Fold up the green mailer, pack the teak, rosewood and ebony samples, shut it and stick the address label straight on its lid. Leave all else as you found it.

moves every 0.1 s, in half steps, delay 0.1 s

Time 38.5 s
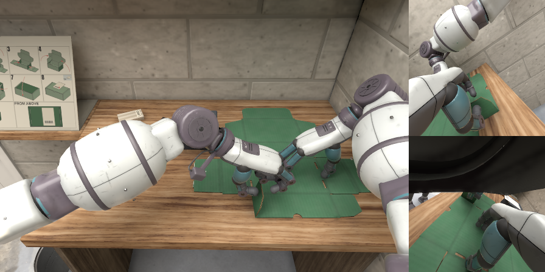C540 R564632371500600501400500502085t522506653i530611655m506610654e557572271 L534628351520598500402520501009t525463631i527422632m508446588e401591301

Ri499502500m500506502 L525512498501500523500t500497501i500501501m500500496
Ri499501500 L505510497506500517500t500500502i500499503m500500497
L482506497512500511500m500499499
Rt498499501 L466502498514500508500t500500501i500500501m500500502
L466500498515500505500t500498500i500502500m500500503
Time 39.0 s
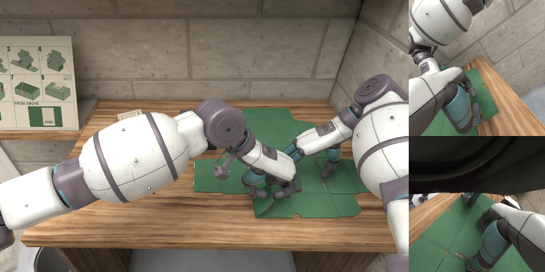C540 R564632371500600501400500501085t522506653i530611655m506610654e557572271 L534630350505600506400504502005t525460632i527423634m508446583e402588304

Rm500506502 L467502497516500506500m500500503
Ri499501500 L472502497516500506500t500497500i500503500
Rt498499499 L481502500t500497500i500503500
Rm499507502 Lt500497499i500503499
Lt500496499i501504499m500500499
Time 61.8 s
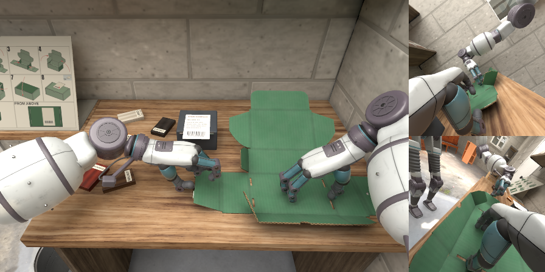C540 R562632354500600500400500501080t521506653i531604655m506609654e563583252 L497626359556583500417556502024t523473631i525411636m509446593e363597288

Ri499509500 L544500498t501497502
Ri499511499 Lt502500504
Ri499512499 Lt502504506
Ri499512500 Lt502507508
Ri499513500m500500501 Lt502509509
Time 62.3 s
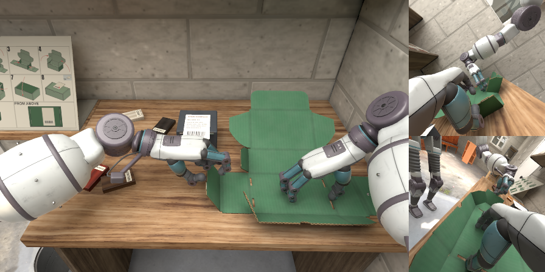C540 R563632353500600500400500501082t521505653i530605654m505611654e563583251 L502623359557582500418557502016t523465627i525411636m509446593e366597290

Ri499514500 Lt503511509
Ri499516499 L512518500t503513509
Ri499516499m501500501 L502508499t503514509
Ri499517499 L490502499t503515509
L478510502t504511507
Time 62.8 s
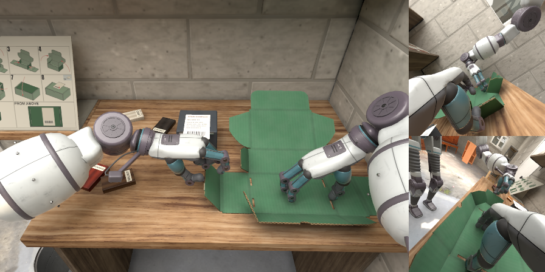C540 R562632353500600501400500501086t522505653i529612654m506611654e563584251 L501622358557582500418557502023t523472632i525411636m509446593e365596290

Rt499503500i501494500 L469520503498500501500
Ri501489501m499502503 L466528503499500503500t501498499
Rt498503500i501490501 L469534503500500507500t498493496
Rt498503501i500491501 L481546503499500510500t498493495
R502528499496500493500t498503501i500491501m498502503 L490548504499500513500t498495497e495492508
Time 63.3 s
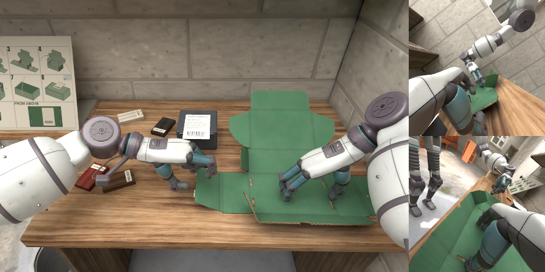C540 R562632354501600502400501502088t522504653i530616654m507610654e563584251 L492627358554584500416554502029t525477636i525411636m509446593e359597287

Rt499503501i500491501 L499536503
Rt499503500m498503503
Ri501494500
Rt500500499m498504502
L507510503t500500499
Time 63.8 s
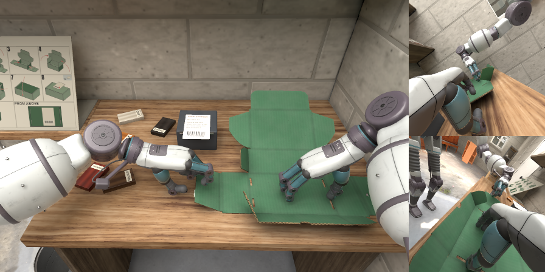C540 R562632353500600501400500501082t520506653i530608655m506609654e563584251 L491632358550587499413550501025t524473634i525411636m509446593e359595288

Rt501500500m498505502 L522510505500502496500
Ri500498500 L539510509500502493500
Rt501500500 L549510507500502488500
Rt501499500i500499500m498506502 L548512505499502487500t500499500i500501499
L540512503500500488500i500503499
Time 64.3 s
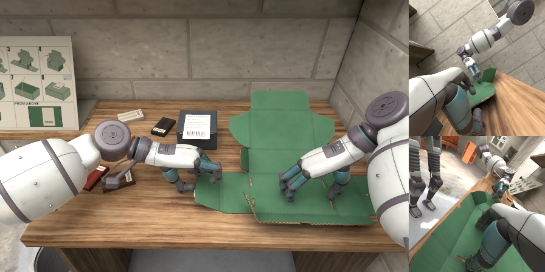C540 R562632353500600501400500501082t521506653i530608654m506609654e563584251 L499631359554584499416554503024t524473632i525411635m509446593e366597289

R501530502i500499500m498506502 L528512503499500491500t500496500i500505499m500500497
L517510501t501493499i501508498m500501496
Ri500500501m498507502 L511510502498500494500t501492499i501507498m500500496
L508506502t501491498i501508497m500500496
L507502503t501495499i501503499m500500496
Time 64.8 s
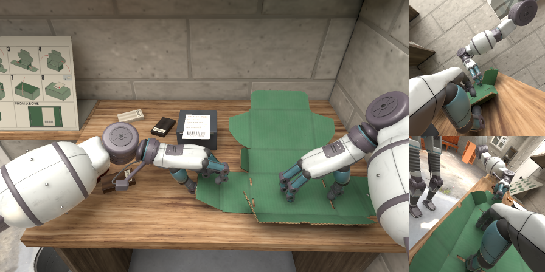C540 R562632353500600501400500501083t521506653i530609655m506610654e563584251 L502632359556583499418556502011t525464631i526421633m509446588e369599289

Ri500501500 L505500504t500496499i500503499m500500496
Rt500498500m499507502 L502498503t500500499i500499500m500500496
L502498503t500499499i500501499m500500496
L502498503t500501500i500499500m500500496
Rt500497500 L502498503t500498500i500501500m500500497
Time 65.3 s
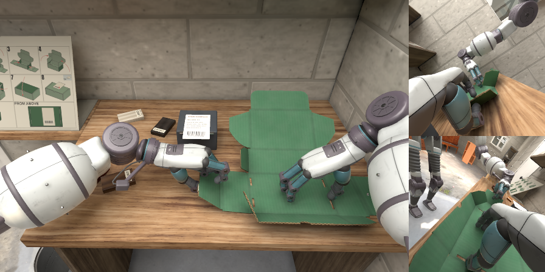C540 R562632354500600501400500501083t522507653i530609655m506610655e563584251 L503630359558582499418558502007t525462630i527423631m509446581e369599288

Ri500501500m498507502 L502500503t500499500i500500501m500499497
Rt499497500 Lt500498499i500501500
L499506503t500499499m500499498
Ri500502500 Lt500499499m500499499
L498508504m500499498
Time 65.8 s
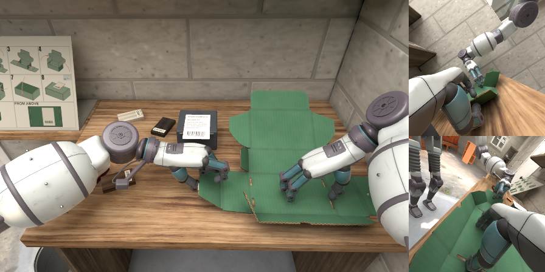C540 R562632354500600501400500501085t521504653i530610655m506611654e563584251 L503630359558582499418558502007t525461631i527423632m509444578e369599288

L498508504m500499499
Rt500501500 L497508502
Ri500502499
L499506503i500499500
L498506504i500501500
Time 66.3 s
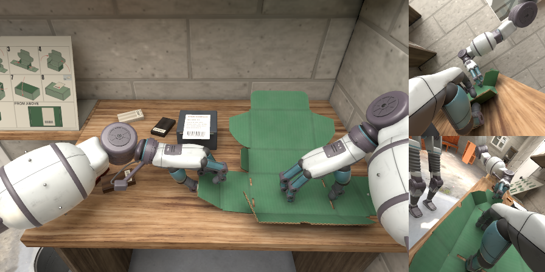C540 R562632354500600501400500501086t521504653i530611654m506611654e563584251 L502631359558582499418558502007t525461630i527423632m509444577e368599288

Ri500499500 L498508504t500498499m500500501
Lt500493498i501510498
Rt500502500 Lt500490498
Lt500490498i501508498
Lt501489498i501505500
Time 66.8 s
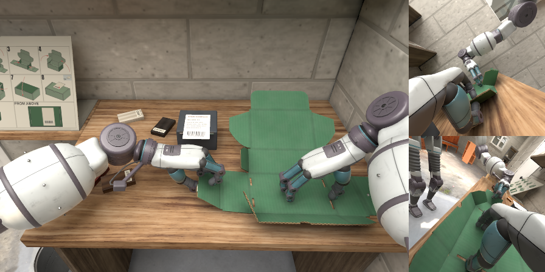C540 R562632354500600501400500501086t521505653i530611654m506611654e563584251 L501631359557582499418557503000t525457630i528433630m509443578e368599288

Rt500502500 Lt501489497i501504500m500501500
Rt500502500m497507502 Lt501489497i501505500
Lt501487495i501506498
Rt500502500 L507500503i500507498
L514484503499500503500t501486494
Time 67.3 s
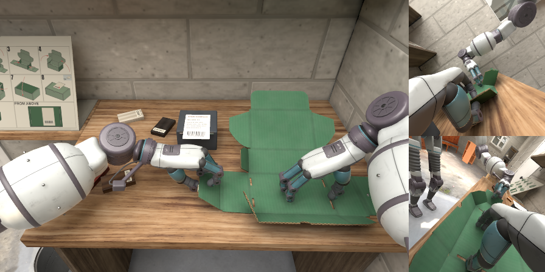C540 R562632353500600501400500501085t521505653i530611654m506611654e563584251 L501631359557582499418557503000t525456632i528435632m509443578e368599288

L521464503499500506500
Ri500500501 L528454503499500513500e497468544
L534456502500500522500i501505496
Rt501502500 L540458503499500529500
Rm498507502 L544462503498500534500
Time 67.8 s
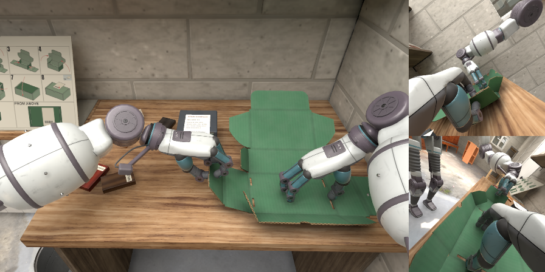C540 R562632353500600501400500501084t521506653i530610655m505611654e563584251 L506620359545589500411545503000t525456633i528437632m509443577e368590299

L549468502499500536500
Rt500499500 L556470502499500536500
L560474502498500534500
L563480502498498534500
L563488502498498534500
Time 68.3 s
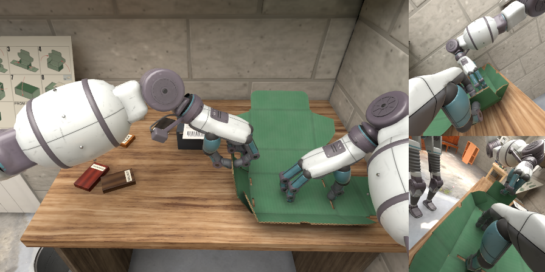C540 R562632353500600501400500501083t522507653i530610655m505610654e563584251 L518612359515599500401515503000t524456633i528437632m509443577e384577315

Rt500498500 L562492503499500532500
L543498504500500519500
Ri500501499 L519504504500498507500
Rm499507502
Rt499497500 Li501505497
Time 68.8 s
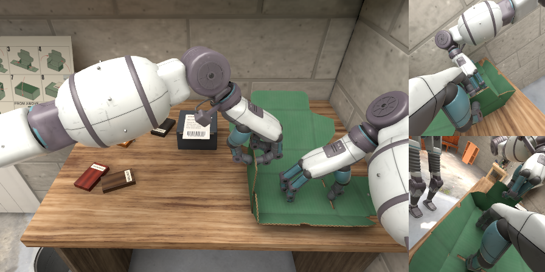C540 R562632353500600501400500501083t522507653i530610654m506610654e563584251 L525610358500600501400500503000t524455633i528436632m509443577e396570320

Rt499497500
hold
Lt502489495i501504498
Rt499497500i500499501m498509503 L500506504499500498500t500496498i500501499m500500501
L498506504500500496500t500501500i500499500
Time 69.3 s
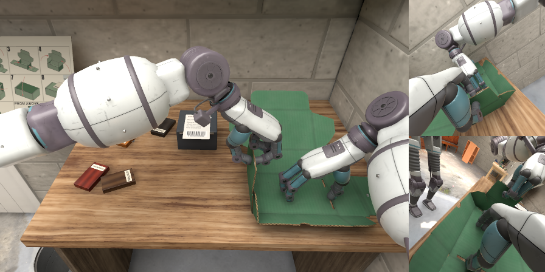C540 R562632354501600501400501501084t522506653i530611654m506610654e563584251 L525610359500600501400500503000t524456633i529436632m509443577e396570320

L496506505498500494500
Rt499497500 L496506505497500492500t500499499
L495504503498500494500t500499499
L495504503498498494500t500500499i499497500m500501501
L495504503498498494500t500504499i499493500m500501502
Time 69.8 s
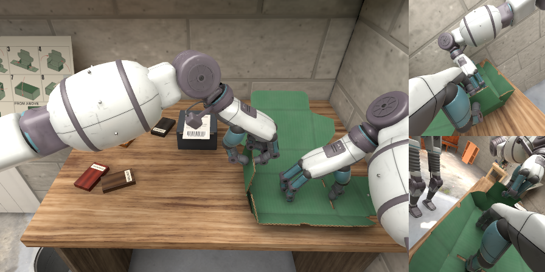C540 R562632354500600501400500501087t521503653i530611655m506611655e563584251 L523610358506600500400506503000t524457633i528434632m509443578e392573319

L495504503498500494500t500501499i499494501m500502505
Rt500501500 L495504503498500494500t500504500i499494502m500501505
Rm498509502 L495504503500500493500t500503500m500501506
Ri500498500 L486504504499500491500t500507500i499494501m500501507
Rt500502499i500498499 L476502503499500487500t500503500i499497501m500500503
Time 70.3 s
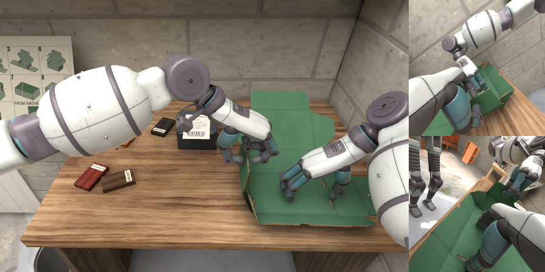C540 R562632354500600501400500501087t521504653i530611655m506611654e563584251 L521610358512599500401512503008t524464633i527425634m509445587e388575316

L470502505499500484500t500504500i499495501m500500503
Rt500502500 L470500505499500484500t500501500i499495500m500500503
Rm498508502 L471500507498500485500t500504500i499493500m500501504
Ri500501500 L474500507498498485500t500501500i500497500m500500503
L478502510494488487500t500504500i499496500
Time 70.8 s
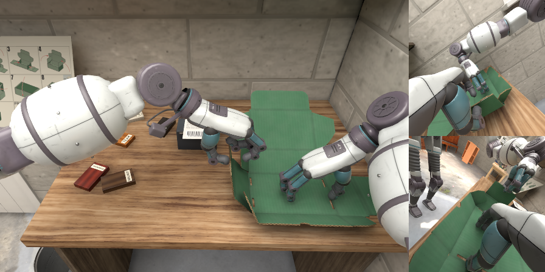C540 R563632354500600501400500501084t521505653i530609654m506611654e563584251 L514609359526597500404526502017t524468633i526417635m509446592e377580311

Rt500501500i500501501 L480500510487474491500
Rm498507502 L483500511484466494500t500506500i499494500
L484502512484464494500t500502500i500498500
L486502511484464494500t500504500i499496500
L486500511484464494500
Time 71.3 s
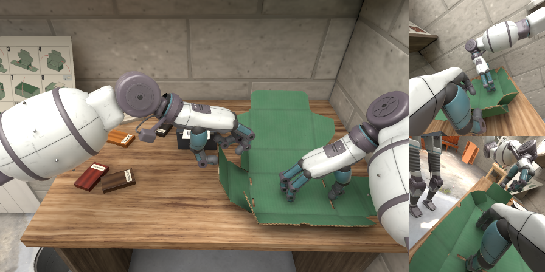C540 R563632354500600501400500501085t521505653i530610655m506611654e563584251 L509607361534594496409531472024t524473633i525412635m509445593e370586304

L484500512484464494500t500504501i499496500
L487500513484464494500t500501500i500498500
L486502511484462494500t500501501i500497501
L486504511486462492500t500501502i500498502
L486510511487464491500t500502503i499497504
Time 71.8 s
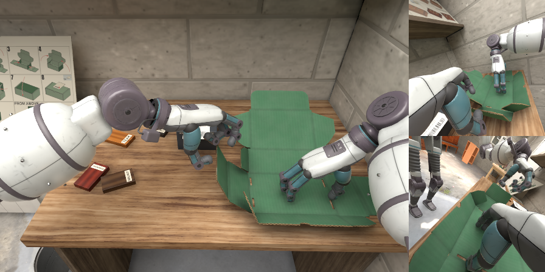C540 R563632354500600501400500501085t521505653i530610655m506611654e563584251 L505606363542591495426530439030t524477634i525407636m509445593e368593295

Rm498506503 L486516511487464491500i499499503
Rt501501501 L486524511489462490500t498502504i499497505
R497522499 L486534511494462490500t499502503i499499502
R498486501 L487540509495462489500t497504508i499496506
R498444501497502492500i500501500m498507502e522484493 L487540509495462489500t499501502i500500501
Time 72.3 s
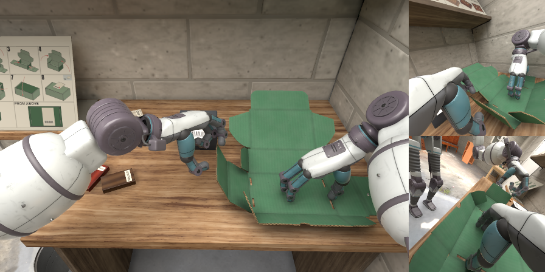C540 R562631353501600500400501501085t522506654i530610655m504614657e563584251 L501612365551586502453529416036t522480641i523403643m509445593e371606279

R496418500498508494500t500499500m500502500e542468488 L488536508495460489500t498504506i499497505
R493422493498514497500m501506498e540470481 L489534505494462490500t500501503i500500501
R490462485493524500500t500505500i500495500m502503498e520496475 L495546503491476494500t500504506i499498506
R491486489492534503500t500498499i500502500m501501498 L505550511491490496500t501502503i499499502
R493498493492538503500m501495499 L510552520490502499500t500502504i499496506
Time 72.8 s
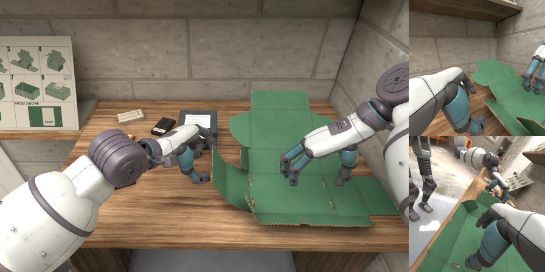C540 R561616352503600497402504518086t522508654i530609655m505620655e570581246 L500621368557582509478526406042t521485648i522400649m509445593e381614263

R491500494493540504500t499494500i500505500m500494500 L516550518490508499500t497504504i500494505
R490502488493538504500t500497500 L509534511t499505504
R490502485492538503500t500498500m500499500 Lt498503502
R490500485492538503500 Lt501502501
R490500488494538502500t500498500i500502500 Lt503501501
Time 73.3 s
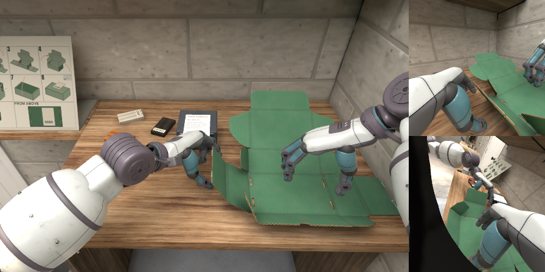C540 R558615349499599490414504551091t521502653i530613655m506614655e569586238 L502627371557582503474522406050t519490653i522394654m509445593e381612267

R488504489494538502500m500501500 Lt502501500
R491502489492538503500t500498500m500501500 Lt501500500
R491500489493538504500
R490500488495538503500t500499500i500502500m500502500
R489500486494538502500t500499500
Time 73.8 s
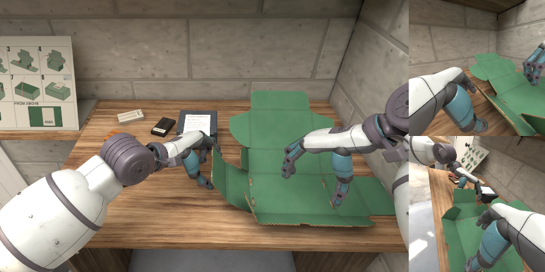C540 R555614346492599486436506577096t521500653i530616655m506616655e567592230 L502627371557582503474522406051t521491653i522394654m509445593e381612267

R490500488494538502500t500498500m500502500
R490500488492538503500
R490500488492538503500i500502500m500502500e479522478
R489500490494538502500t500499500
R488500489494538502500t500499500m500502500
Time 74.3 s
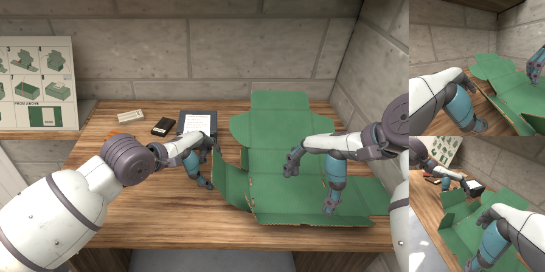C540 R552613343485598484467510594101t521498653i530619655m506618655e563597223 L502627371557582503474522406051t521491653i522394654m509445593e381612267

R490500488493538500500t500499500
R491498487493538500500t500498500i500501500m500502500
R490500488494538502500m500501500
R490502488492538503500i500502500m500501500
R491504489492536503500t500499500m500501500
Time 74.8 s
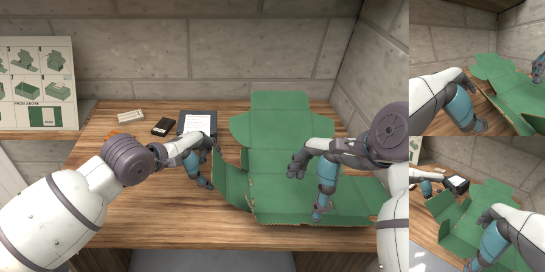C540 R549613340478596484501516599105t521495653i530620655m506620655e557602218 L502628371557582503474522406051t521491653i522394654m509445593e381612267

R493506493494536502500
R492530495496528500500
R492554498496520500500
R495572503497510499500
R499576506
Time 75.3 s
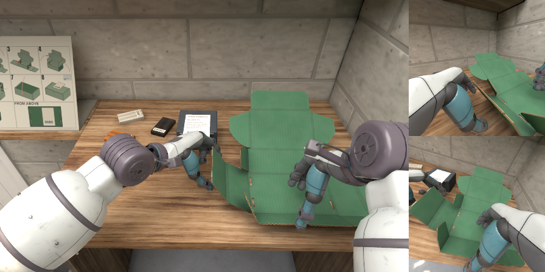C540 R547622340473595486523520595106t521494653i530621655m506621655e551606215 L502628371557582503475522406051t521491653i522394654m509445593e381612267

R500566504e480514487
R501550502t500502500m500499500
R497536499497502499500m500500501
R496532500492504503500t500507501i500497500m499500501
R496530505489506505500t501515502i500491501m499496502
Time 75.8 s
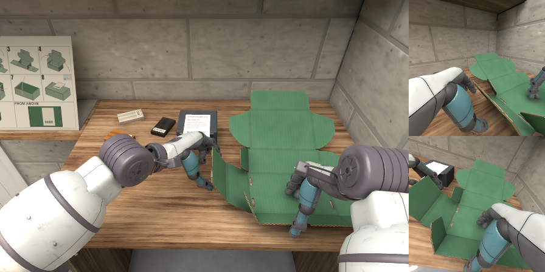C540 R548629341475596490524517596102t521496653i530620655m507616652e548608213 L501628370557582503475522406051t521491653i522394654m509445593e381612267

R497528507487506506500t501523502i499486502m499494502
R497526507485506507500t502530501i499484501m498493502
R496526505485508507500
R497528507485508507500t502526499i500491499m498491502
R497528507487506506500t501517497i500492498m498488502 L503500505
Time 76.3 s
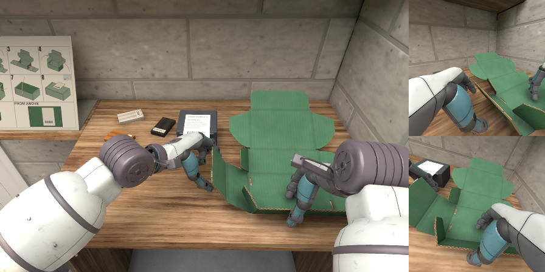C540 R548630344473596488530520593062t522523654i529601656m507610651e547608217 L501628370557582503475522406051t521491653i522394654m509445593e381612267

Ri500491498m499485502
Ri501493498m499484502
Rt499500499i501497499
Rt499498500m499493502
Rt500497501m499498503
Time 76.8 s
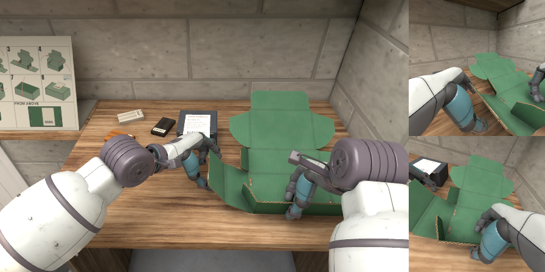C540 R547631344473595487531522593042t522529652i530591654m507591651e546608218 L502628370557582503475522406051t521491653i522394654m509445593e381613267

Rt500498501i500501501
Rt500498501i500502501 L501498502
Rt500498500m499502503 L500496500
Ri500502500
Rt500499500
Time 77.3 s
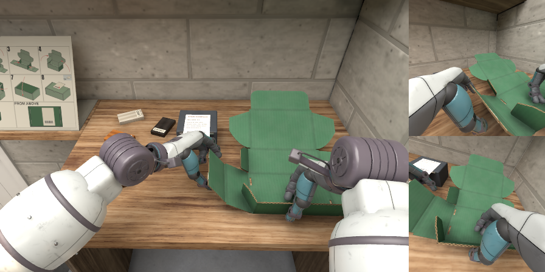C540 R547631344472595486531522593047t521524653i530593654m506590652e547608218 L502627370557582503475522406051t521491653i522394654m509445593e381612267

hold
hold
R498518497492502505500t501499500i500502500m499503503
R499516498490504506500
R498516501488506508500t501496500i500504500m499508503
R498516501488506508500t501498500i500502500m500506503
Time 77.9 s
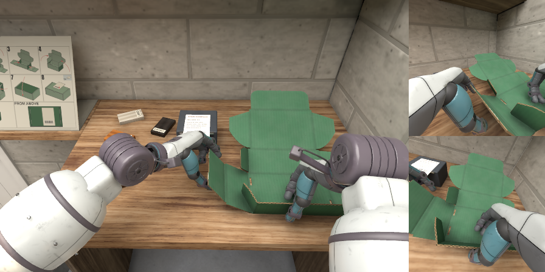C540 R547630345470594484532525591050t521521653i530593654m506589651e546607220 L502627370557582503475522406051t521491653i522394654m509445593e381612267

R499516503485506510500t501496500i500506500m500511503
R500514504483506511500t501499501i500505501m500510504
R500514507481506512500t501496500i500509501m499515504
R501514509481506512500t501500500i499507501
R501514509483508511500t501498500i499512501m499520505
